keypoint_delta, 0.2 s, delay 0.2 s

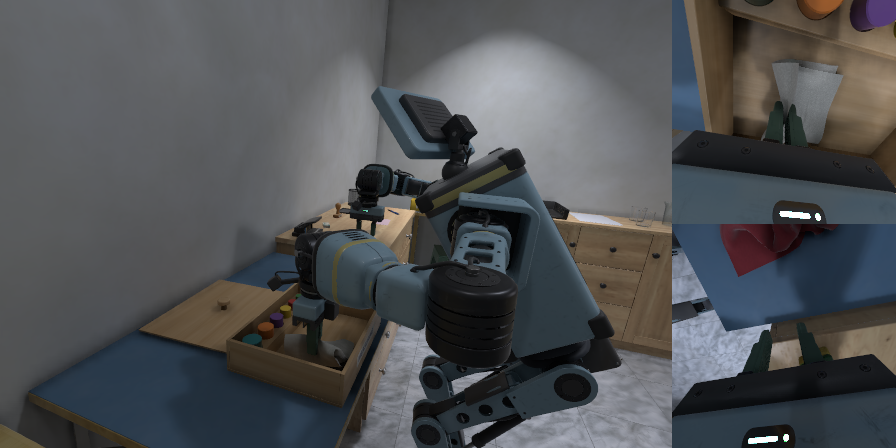R 121 338 1121, 0 100 1, -95 0 31, 36. L -23 416 601, 0 100 1, 35 -1 94, 5. Base. Camera 462, 1 25 97, 100 -5 0

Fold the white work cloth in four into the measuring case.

R500500500 L492516472503500516491500484 B500500500
